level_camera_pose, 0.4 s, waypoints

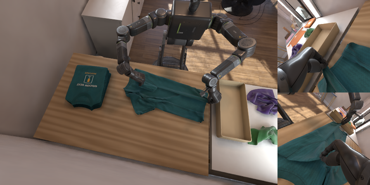R -3 985 531, 1 100 0, 100 -1 -8, 0, tips 12 45 124, 21 48 125, 9 56 129, -13 47 122, -28 49 109. L 512 999 359, 0 100 0, -76 0 65, 0, tips 12 -46 124, 21 -47 125, 2 -51 126, -12 -47 122, -27 -49 109. Base. Camera 1070, -1 92 40, 100 1 0
R499746383501600500600499492000t500500500i500500500m500500500r500500500l500500500 L628750340500600500424500565000t500500500i500500500m500500500r500500500l500500500 B500500500

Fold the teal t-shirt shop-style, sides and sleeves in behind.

R499752379501600501600500494000t508534481i497480490m496483490 L627754337500600500425500566000t509465481i498520490m503511494
